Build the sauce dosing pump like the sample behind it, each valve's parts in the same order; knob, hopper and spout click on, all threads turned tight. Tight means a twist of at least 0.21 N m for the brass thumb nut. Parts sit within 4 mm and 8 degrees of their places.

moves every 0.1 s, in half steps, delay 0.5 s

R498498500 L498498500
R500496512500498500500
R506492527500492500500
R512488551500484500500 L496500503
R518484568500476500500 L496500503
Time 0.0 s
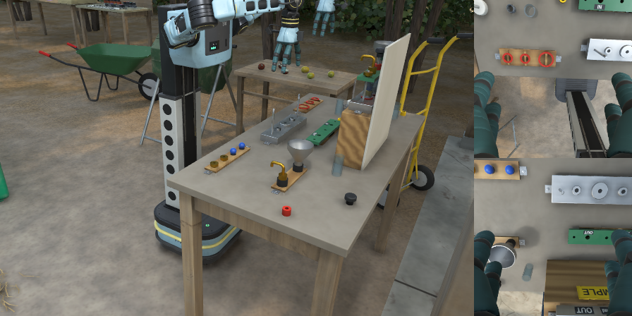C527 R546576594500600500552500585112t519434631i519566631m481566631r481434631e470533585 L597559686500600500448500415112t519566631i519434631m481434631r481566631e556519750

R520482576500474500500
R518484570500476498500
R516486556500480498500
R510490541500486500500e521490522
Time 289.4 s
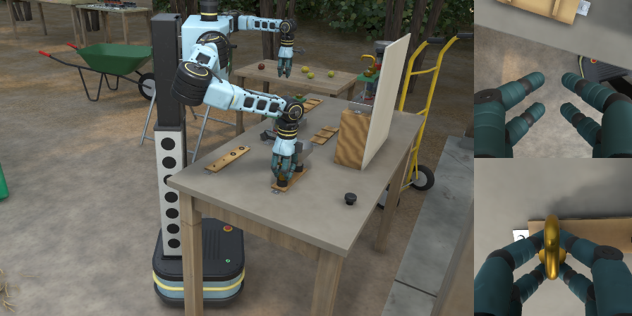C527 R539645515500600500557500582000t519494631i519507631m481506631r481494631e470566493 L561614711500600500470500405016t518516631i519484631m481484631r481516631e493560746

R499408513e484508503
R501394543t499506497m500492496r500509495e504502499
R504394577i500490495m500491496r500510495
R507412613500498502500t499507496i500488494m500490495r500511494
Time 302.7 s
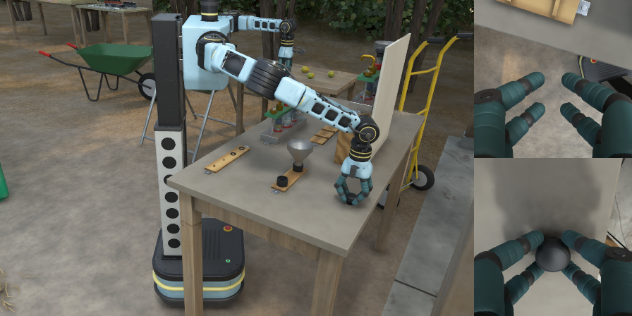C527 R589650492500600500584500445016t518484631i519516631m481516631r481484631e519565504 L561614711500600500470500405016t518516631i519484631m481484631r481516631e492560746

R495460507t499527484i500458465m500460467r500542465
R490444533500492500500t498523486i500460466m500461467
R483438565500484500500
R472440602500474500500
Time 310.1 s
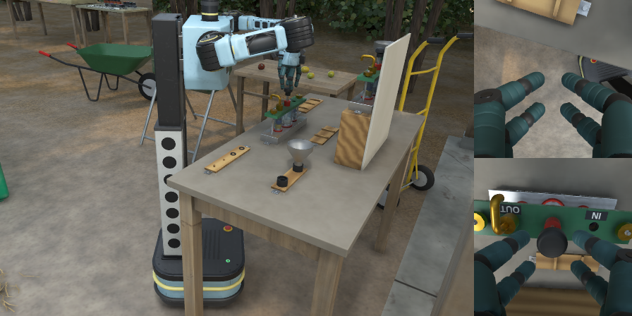C527 R556602629500600500548500587047t518467632i519530631m481530631r481469631e546542554 L561614711500600500470500405016t518516631i519484631m481484631r481516631e493560746

R496532344498544502500
R496534344498546502500
R496534342498546502500
R498534341498546500500
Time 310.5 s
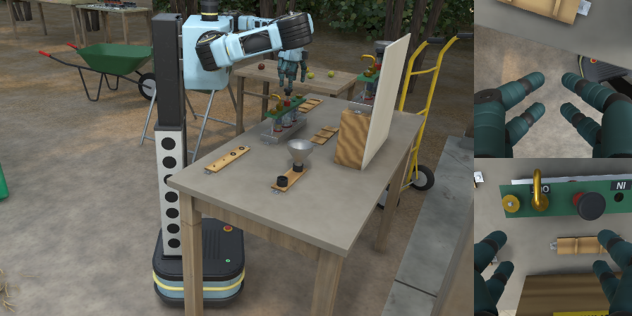C527 R556596611501600501560499580090t518446631i519553631m481553632r481447631e541538538 L561614711500600499470499405016t518516631i519484631m481484631r481516631e493560746

R498534343496542501500
R498532351496538501500
R496530364496532501500
R497526384498524500500
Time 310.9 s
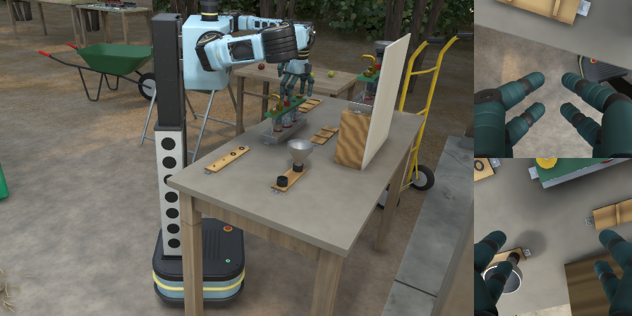C527 R556601583500600501579499561091t518446631i519554631m481554631r481447631e528543515 L561614711500600499470499405016t518516631i519484631m481484631r481516631e492560746

R497522407498518500500
R497520435
R498520460496506501500
R498516480
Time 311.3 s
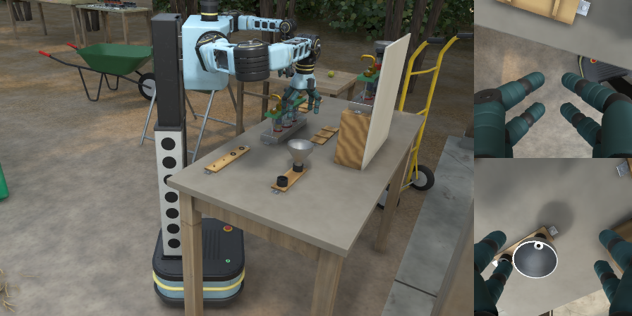C527 R556607557500600501592500540091t518446631i519554631m481554631r481447631e509552499 L561614711500600500470500405016t518516631i519484631m481484631r481516631e492560746

R498510492
R498506498
hold
hold
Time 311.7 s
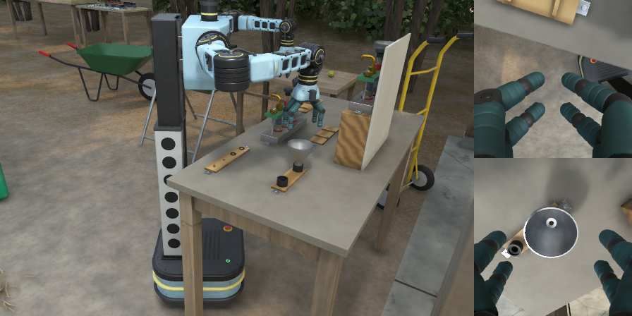C527 R556611541500600501595500530091t518446631i519554631m481554631r481447631e496558494 L561614711500600500470500405016t518516631i519484631m481484631r481516631e493560746

hold
hold
hold
hold
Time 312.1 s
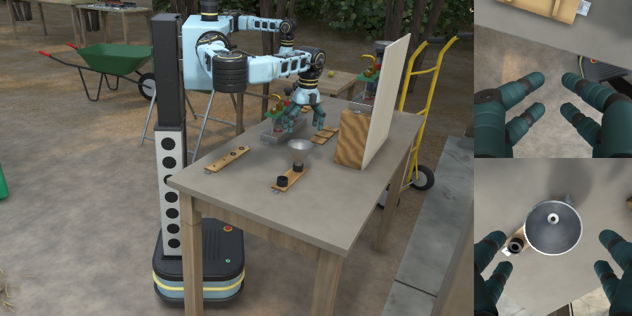C527 R556613539500600500596501529091t518446631i519554631m481554631r481447631e495558494 L561614711500600500470500405016t518516631i519484631m481484631r481516631e493560746

R498498502
hold
hold
R498500500
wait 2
R498520498
R498542498
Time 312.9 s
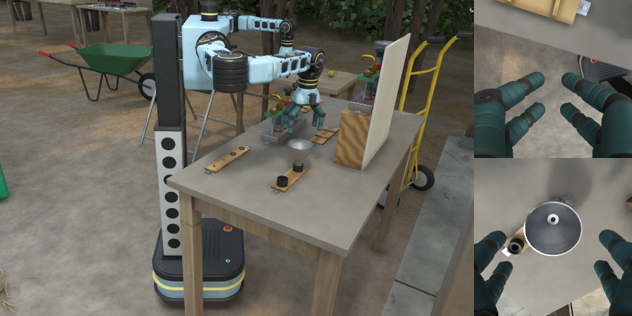C527 R556613540500600499596501529091t518446631i519554631m481554631r481447631e495558494 L561614711500600500470500405016t518516631i519484631m481484631r481516631e493560746

R498564498
R500570498t500505500i500495500m500496500r500505500
R500564498
R498548500t500506500i500495500r500505500
R498530500t500506500i500495500m500496500r500505500
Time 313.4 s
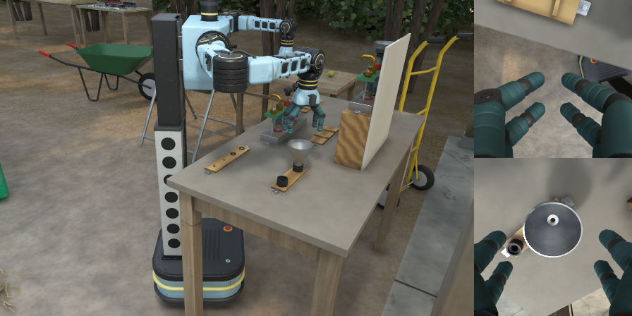C527 R556615540499600499596501529091t518446631i519554631m481554631r481447631e495558494 L561614711500600500470500405016t518516631i519484631m481484631r481516631e493560746

R498516500t500502500i500495500m500496500r500505500
R498506500t500499500i500495500m500496500r500505500
Ri500495500m500496500r500505500
Rt500501500i500499500m500501500r500501500
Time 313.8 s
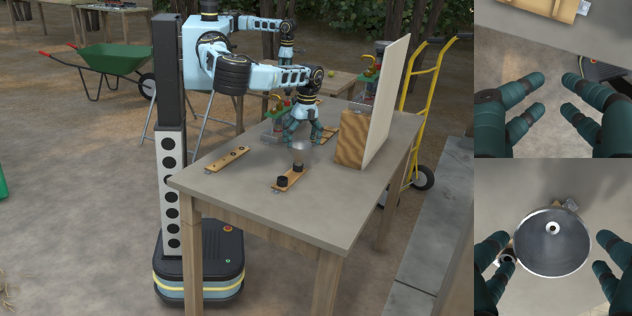C527 R556627540499600499596501529084t518450631i519550631m481551631r481450631e496560494 L561614711500600500470500405016t518516631i519484631m481484631r481516631e493560746

Rt500516500i500478499m500479500r500522499
Rt500531496i500457490m500457491r500544490
Rt500540490i500442478m500442480r500558478
Rt500539491
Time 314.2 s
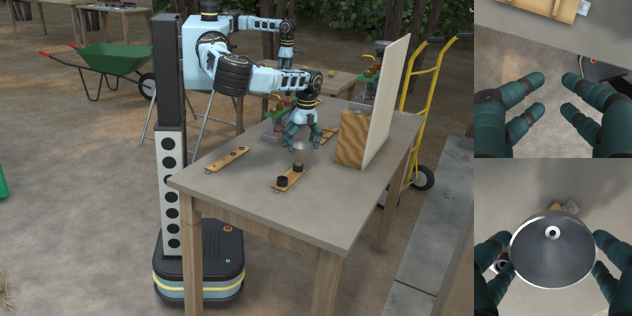C527 R556630540500600499596501529078t518452631i519546631m481548631r481454631e497561494 L561614711500600500470500405016t518516631i519484631m481484631r481516631e493560746

R498496500t499537491
R498482500502500498500r500555479
R498462502
R500434510502494498500
R505414525500486500500e517476505 Le502502500
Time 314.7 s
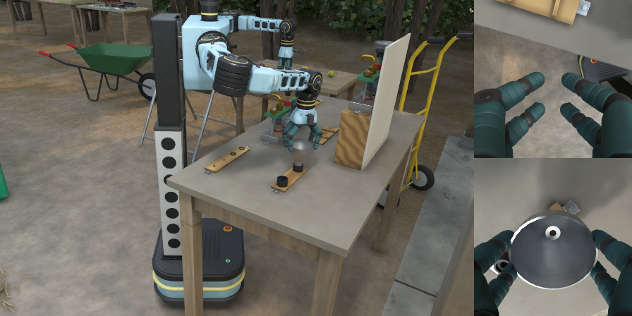C527 R556630540500600499596501529071t519457630i519544631m481545632r481457631e496561494 L561614711500600500470500405016t518516631i519484631m481484631r481516631e493560746

R516410566500472500500e557460519
R526420605500458500500
R532440636500446500500
R535454652500436500500
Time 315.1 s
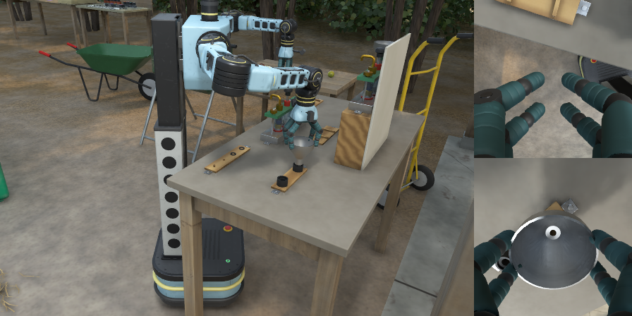C527 R556626540500600500596500529071t519457630i519544631m481545632r481457631e495560494 L561614711500600500470500405016t518516631i519484631m481484631r481516631e493560746

R537464658500428500500
R535470660500422500500e620458606
R535472660502418500500e608466617
R533470661502416500500e596472627
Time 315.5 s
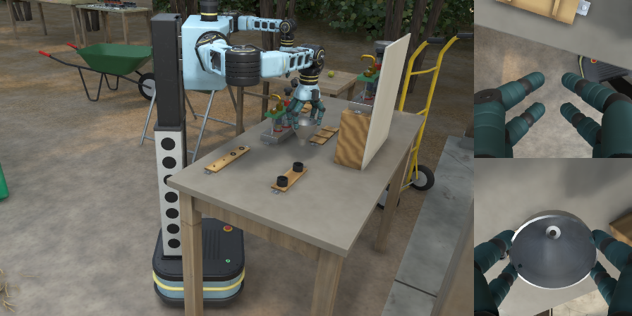C527 R559611552501600500589499546071t519457630i519544631m481545632r481457631e503555496 L561614711500600500470500405016t518516631i519484631m481484631r481516631e493560746

R531470661502416500500e583484634
R525470662502418500500e568488639
R513472663504420499500e554494642
R498472660504426499500e537494641
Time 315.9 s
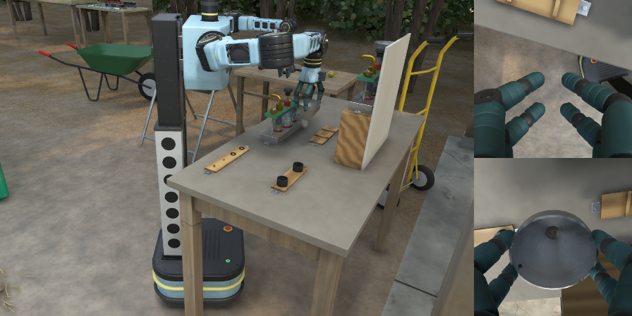C527 R566605579500600499561501580071t519457630i519544631m481545632r481457631e525547511 L561614711500600500470500405016t518516631i519484631m481484631r481516631e493560746

R481472653504434497500
R466478640502444498500
R461490618502456498500
R464506591502468500500
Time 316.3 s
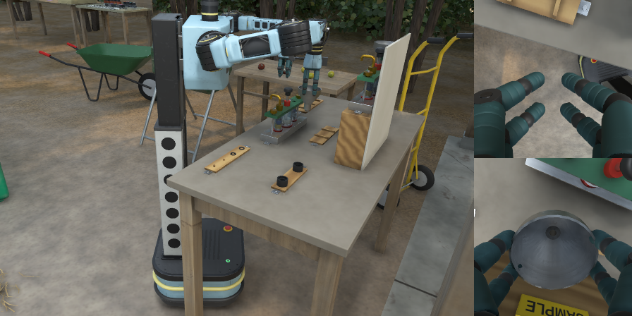C527 R572600608500600499515501599071t519457630i519544631m481545632r481458631e541542534 L561614711500600500470500405016t518516631i519484631m481484631r481516631e492560746

R475520558504478499500
R486528530
R494526509502494500500
R496518501
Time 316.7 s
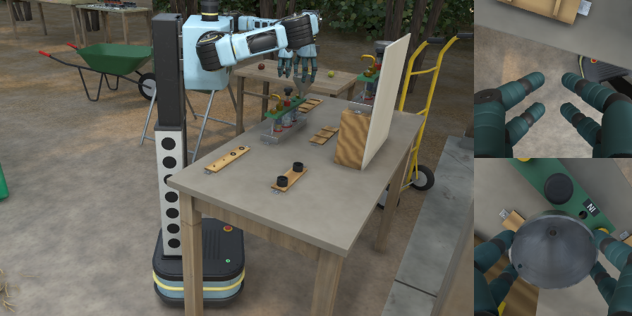C527 R569595634500600499476501597071t519457630i519544631m481545632r481458631e546541558 L561614711500600500470500405016t518516631i519484631m481484631r481516631e492560746

hold
hold
hold
hold
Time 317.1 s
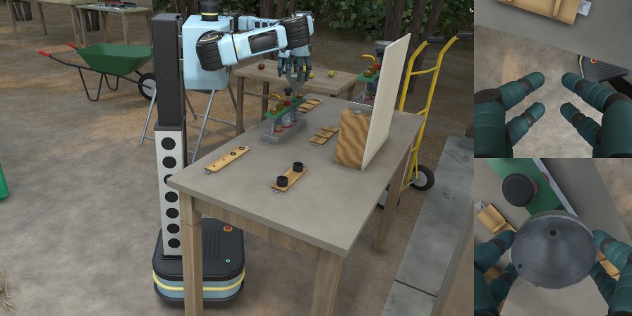C527 R565599644501600500464500593071t519457630i519544631m481545632r481458631e546543569 L561614711500600500470500405016t518516631i519484631m481484631r481516631e493560746

hold
hold
hold
R497498496
Ri501443479m501444480r501555479
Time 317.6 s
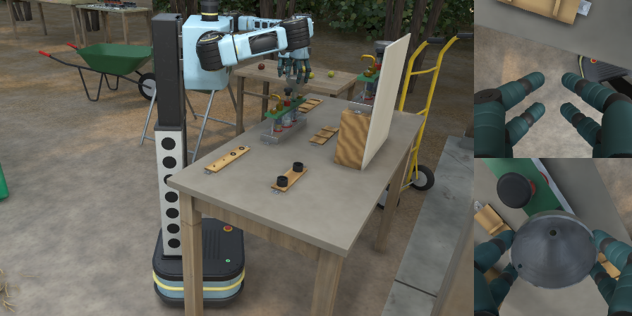C527 R565600645500600500463500593071t519457630i519544631m481545632r481458631e546545570 L561614711500600500470500405016t518516631i519484631m481484631r481516631e493560746

Ri501443479m501444480r501555479
Ri501443478m501444480r501555479
R497498496i501443478m501444480r501555479
Ri501443479m501444480r501555479
Ri501444479m501444480r501555479e498494502
R496506499t499537492i501443479m501444480r501555479
R494516499i501443478m501444480r501555479
R494520499i501443478m502444480r501555479
R495516497i501443479m502444480r502555479
R497510496i502444479m502444480r502555479
R497506496i502443479m502444480r502555479
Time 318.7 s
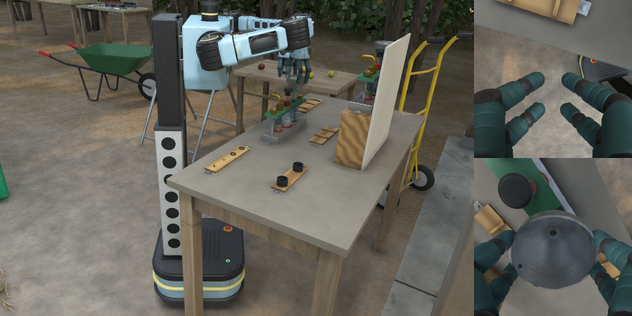C527 R565600644500600500463500593071t519457630i519544631m481545632r481458631e546545570 L561614711500600500470500405016t518516631i519484631m481484631r481516631e493560746

Ri502443478m502444480r502555479
Ri502443478m502444480r502555479
Ri502444479m502444480r502555479
Ri502444479m502444480r502555479
